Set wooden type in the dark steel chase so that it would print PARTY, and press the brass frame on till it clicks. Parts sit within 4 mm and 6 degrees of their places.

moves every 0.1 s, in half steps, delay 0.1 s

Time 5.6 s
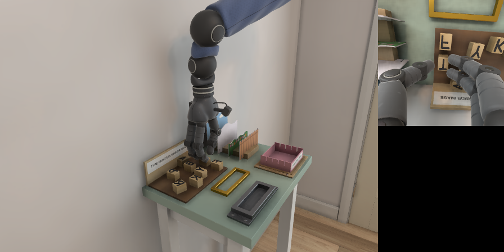C521 R511589433500600499438499421024t500476677i515523678m485523678e606456462

hold
hold
R497502492502500499500
R495506491
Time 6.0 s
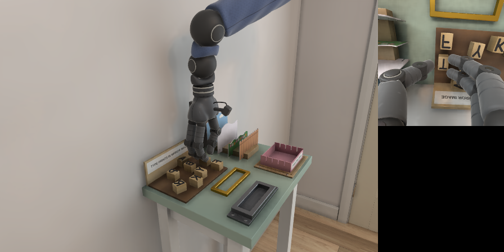C521 R511589433500600499438499421024t500476677i515523678m485523678e606456462

R495508491
R498508494t500504500i500495500m500495500
R501506496t500505500
R501502497t500505500i500495500m500495500
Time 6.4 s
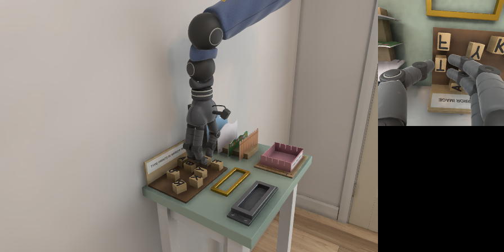C521 R510591432501600499438500421023t500476676i515522678m485522678e604457462

Rt500501499i500499499m500499499
Rt500504498i500497498m500497498
Rt500507497i500495498m500495498
hold
Ri500494498m500494498
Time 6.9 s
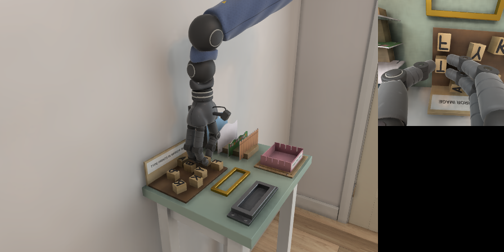C521 R510591432501600499438500421018t500479676i515520678m485520678e604457462

R499488498
R499480498t500507498
R499470496
R501466496501500502500
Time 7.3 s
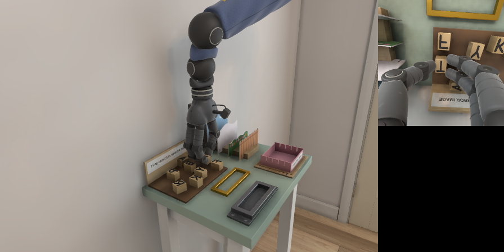C521 R510589432500600499438500421017t500479676i515519678m485519678e604456462

R505468490505500509500e526482501
R510476481510500518500e543484508
R518480466516500528500e556492514
R525482451520500538500e565496517
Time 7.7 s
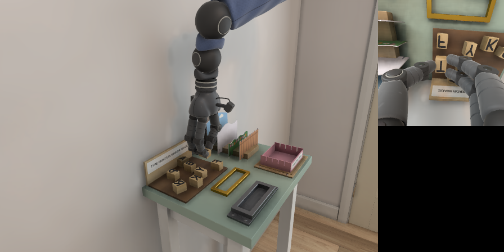C521 R511583430493600503438499421017t500479676i515519678m485519678e610452462

R533484433520500539500e553498513
R537486419520500538500e530496506
R538490410514500527500e496492495
R541496407508500516500e469486485
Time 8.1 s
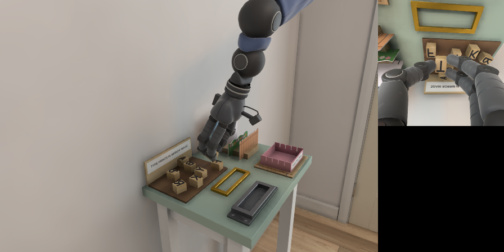C521 R517580418466592518439493421017t500479676i515519678m485519678e619450464

R539500407501500502500e453478476
R537502408493500487500e447474470
R535506413487500475500e449478469
R531510421482500466500e455488476
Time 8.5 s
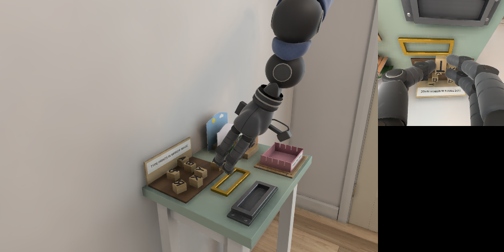C521 R526580398463591519439492421017t500479676i515519678m485519678e609444457

R525514434479500459500
R517516447476500457500
R511518464479500465500
R505516479484500474500
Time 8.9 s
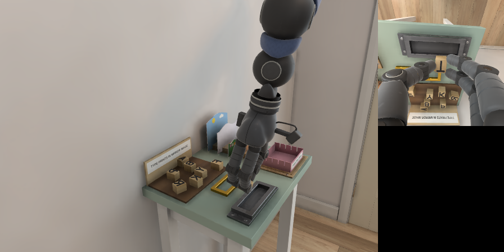C521 R533583383489599506438498422017t500479676i515519678m485519678e598443453

R502512489493500486500
R501506496498500494500
R501502497
hold
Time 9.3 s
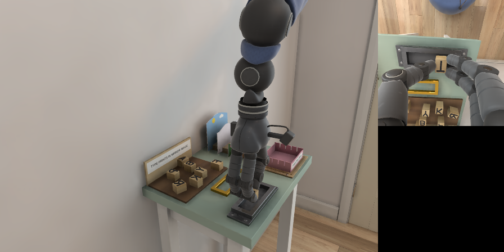C521 R534587381501600500438500422017t500479676i515519678m485519678e594447453

hold
hold
R499502496503500501500
R500504494504500505500
R501508496e497502499
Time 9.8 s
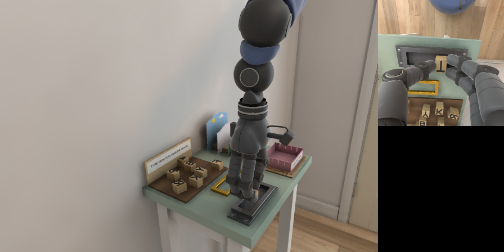C521 R534587381501600500438501422017t500479676i515519678m485519678e594447453

R501510497
R501510497
R499510498
hold
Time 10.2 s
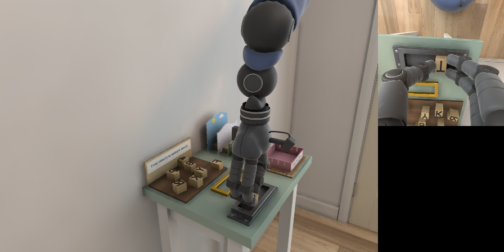C521 R534589380499600501438500422017t500479676i515519678m485519678e593448452

R499500496
hold
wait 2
R501500497t500504499i500498500m500497500
Rt500501500i500499500m500499500
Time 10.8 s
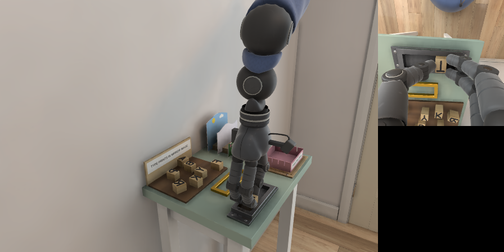C521 R534590380499600501438500422017t500479676i515519677m485519678e592448453

Rt500498500i500502500m500502500
R501496497t500497500i500503500m500503500
R499484498
R499470496503500501500t500501500i500501500m500500499
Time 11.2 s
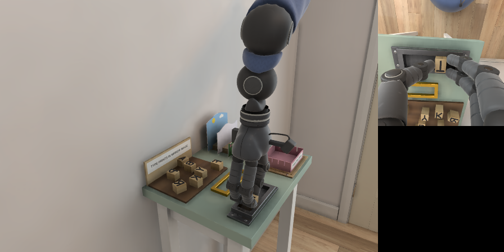C521 R534590380499600501438500422021t500477677i515521678m485521678e592448453

R495468498505502509500t500496500i500504500m500504500
R490476501507504519500i500504500
R479480507510506533500
R469482513512508540500i500502500m500502500e524494508
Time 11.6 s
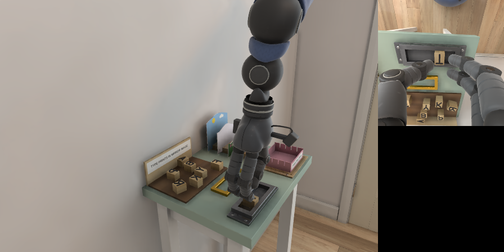C521 R533585381492600504436498423028t500474677i515524678m485524678e596444452

R455482516512510540500
R441484519510512539500m500501500
R432488524505512532500
R428492530501512521500e500524513
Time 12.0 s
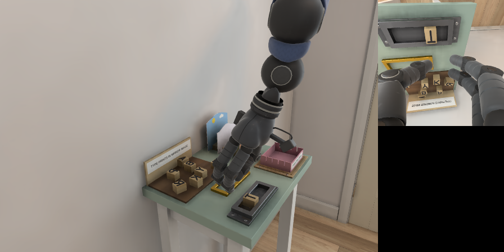C521 R522581385464592513433484427031t500472677i515526678m485526678e598444453

R426494531496512506500e496518508
R423496529490512491500e489518504
R425500529486512478500e475516496
R429504527482514468500
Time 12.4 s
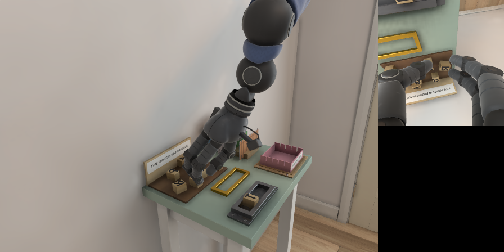C521 R504581393464592513426480435031t500472677i515526678m485526678e594448454

R440508521483512464500
R450510516484510461500
R465512510486508467500
R480514505491504476500
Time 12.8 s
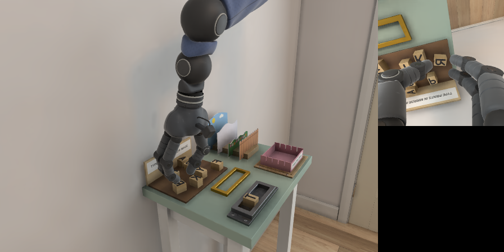C521 R493583397489599504418493443031t500472677i515526678m485526678e584451450

R492510503495502487500
R499506498
hold
hold
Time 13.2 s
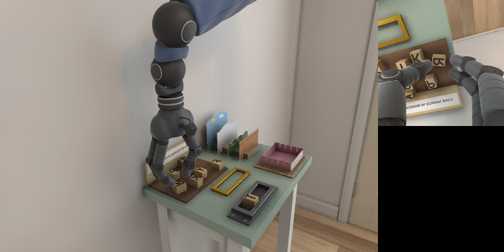C521 R491586398501600499416500445031t500472677i515526678m485526678e578454447

hold
R497504497502500499500e492500494
R497510499
R499508498
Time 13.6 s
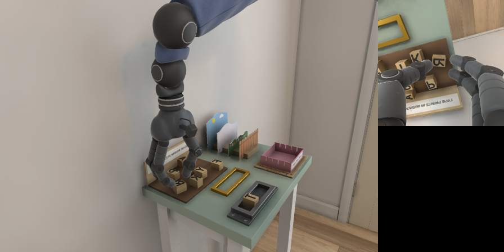C521 R491586398500600499416500445031t500472677i515526678m485526678e577454447

R499506498
R499504498
R499502496
R495500493
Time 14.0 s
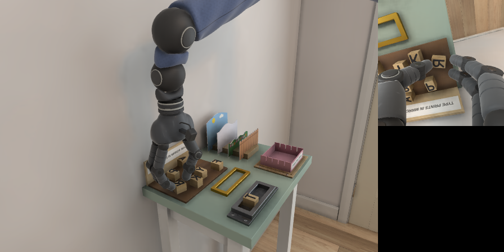C521 R491588398501600500416500445031t500472677i515526678m485526678e576455447

R490498491
R488498491
R490498491
R495498493
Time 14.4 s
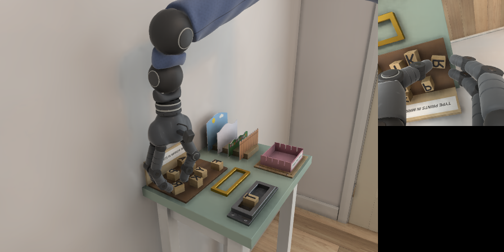C521 R489589397501600500416500445031t500472677i515526678m485526678e575456446

hold
hold
hold
hold
R504500499
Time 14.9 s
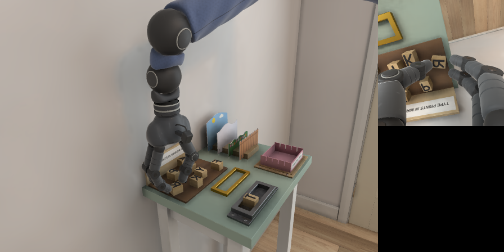C521 R488589396501600500416500445031t500472677i515526678m485526678e574456446

R506504500
R504508501502498499500
R502510499t500505500i500497500m500496500
R501506497500500500500i500496500m500495500
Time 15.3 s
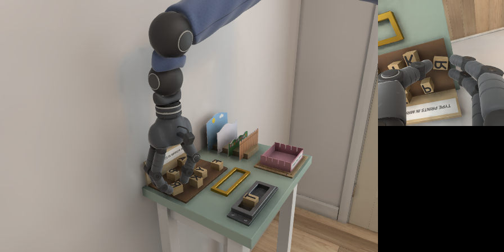C521 R489590397501600500417501444031t500472677i515526678m485526678e574456446

R501502497t500505500
Rt500501500i500501500m500499500
Rt500504498i500498499m500498499
Rt500507497i500496498m500496498
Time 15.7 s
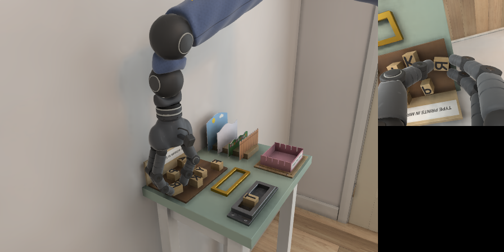C521 R490591397501600500417501445026t500475677i515525678m485524678e574457446

Rm500495498
Rt500505499m500496499
R499488496i500496500
R499478496
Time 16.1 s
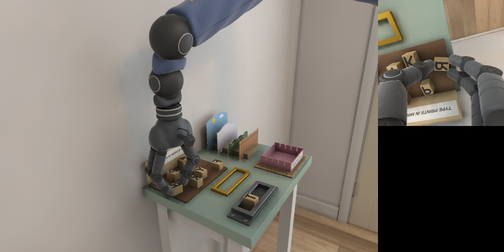C521 R490591397501600500417501445025t500476676i515524677m485524678e574457446

R499470498e506482494
R501468497501498502500
R509470495503490509500
R517474494509480518500
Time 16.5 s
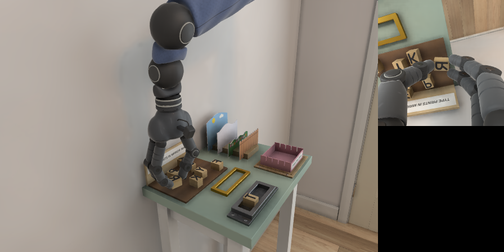C521 R490584397498600501419499442025t500476677i515524678m485524678e578452446

R533478490516464528500t500505498i500496498
R546480486525448536500t500506498m500495499e568468523
R561482480532434535500i500495498e569466520
R574486476535426528500t500507497m500494498e566472519
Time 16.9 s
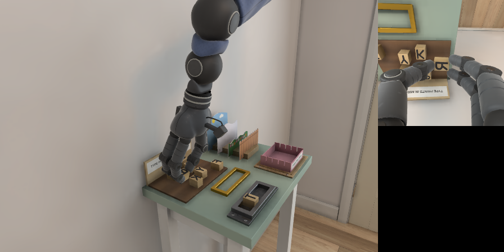C521 R497581395474596510441493420025t500476676i515524678m485524678e588447449

R580488476538424516500t500507498
R583492477537428504500i500494499
R582496475533428490500t500507498m500494498
R580500476527426475500e535482502
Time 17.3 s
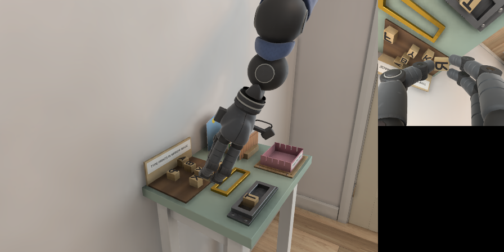C521 R517578390457589515501517402024t500476676i515524678m485523678e601440452

R574502480521426463500e532480499
R567504480513426453500e522486501
R555508482503432450500e509496501
R540512488496442453500e490502497
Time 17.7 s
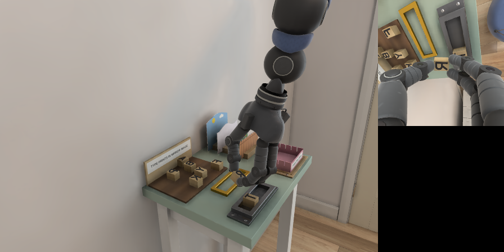C521 R532580387476597509553521418024t500476676i515524678m485523678e605436451

R526516491492458460500
R514514493491474469500
R505512496494488483500
R501506497
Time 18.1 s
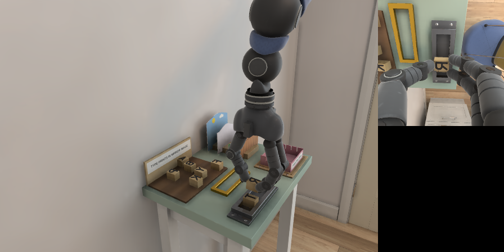C521 R537583385500600500577500436024t500476676i515524678m485523678e602437450

R501502497501500497500
hold
hold
hold
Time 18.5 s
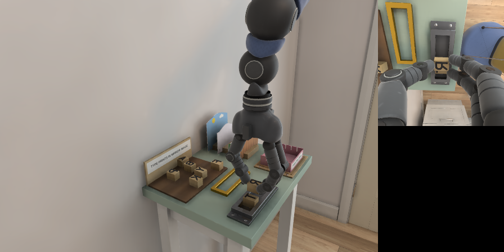C521 R538584385501600500577499437024t500476676i515524678m485523678e600438450

R502502499502502499500
R504508499502504499500
R501512497
R499514498
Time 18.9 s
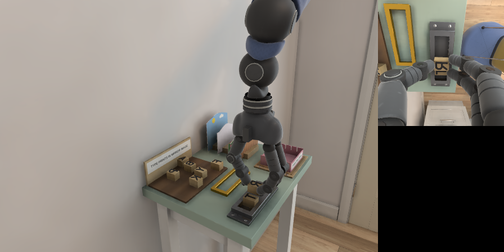C521 R538586385502600501576499435024t500476676i515524678m485523678e599438450

R499514498503500501500
R501512497
R501510496
R499508496
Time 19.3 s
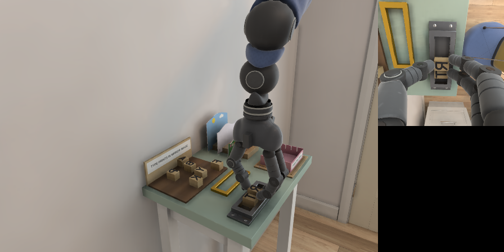C521 R538589385501600502576500435024t500476676i515524678m485523678e597441451

R497506497
R497504497
hold
Ri500493498
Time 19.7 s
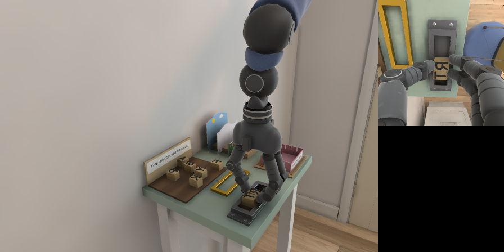C521 R538590385501600501576500435024t500477676i515524678m485523678e596442451

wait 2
R499500496t500503499i500496499m500497499
Rt500501500i500499500m500499500
R499500498t500499500i500502500m500502500
R499496498t500497500i500503500m500503500
R499484498i500503500m500503500e512488498
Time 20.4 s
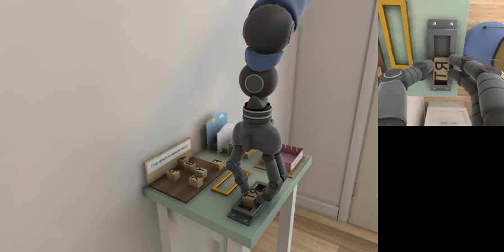C521 R538590385501600501576500435026t500475677i515524678m485524678e595442451

R499470498501500502500t500500499i500500499m500499500e520478495
R498468501504500511500t500497500i500502500m500502500
R492472507509500520500
R483478517515500531500t500496500
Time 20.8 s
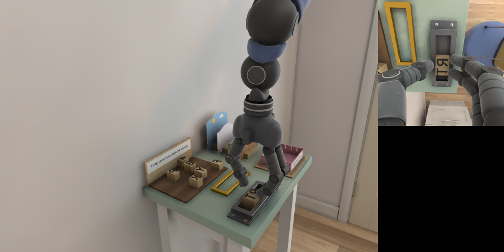C521 R537586385498600503576504435030t500474676i515526678m485526678e599438450

R470482528518500538500t500498500
R458484538517500536500i500501500e529506517
R451484547514502533500i500499500e530512519
R445488554507502521500t500503500i500497500m500498500e530520523
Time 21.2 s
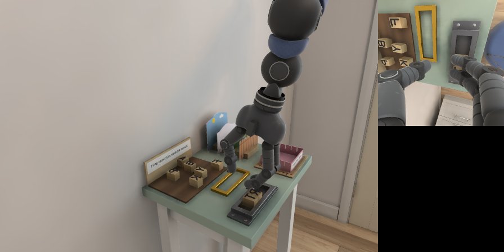C521 R530582392473595514572529437035t500470676i515528678m485528678e605437451

R442494557502500506500t500502500i500498500e524526525
R439498556494500489500t500503500i500498500e511524519
R440502553487502475500t500500501i500501500e493520509
R447506547483502466500t500499500e467518497
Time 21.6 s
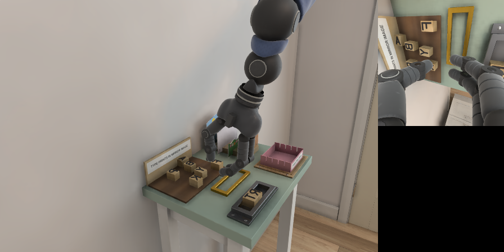C521 R517581404469594515570533437031t500472676i515526678m485526678e608440455

R458508536482502462500t500499500i500501500e447518489
R470510523484502467500e445518488
R481514513489500474500
R493512505495500487500
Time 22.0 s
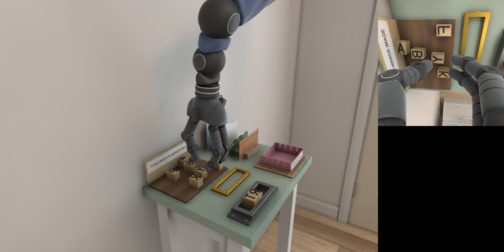C521 R508583413495600502574505433032t500472677i515527678m485526678e599444453

R498506501
hold
hold
R499498496500500500500
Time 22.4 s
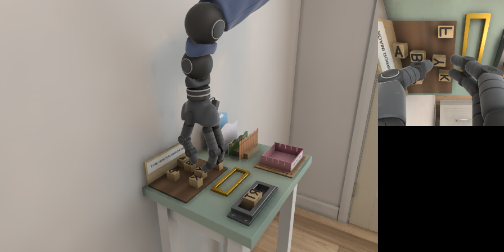C521 R507585414501600500574499433032t500472677i515527678m485526678e595445452

hold
R501500497
R501504497
R501508496
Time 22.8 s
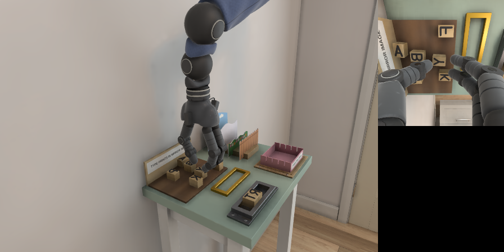C521 R507586414501600500574499433032t500472677i515527678m485526678e595446452

R499510496
R499508498
R499504498
R501502496
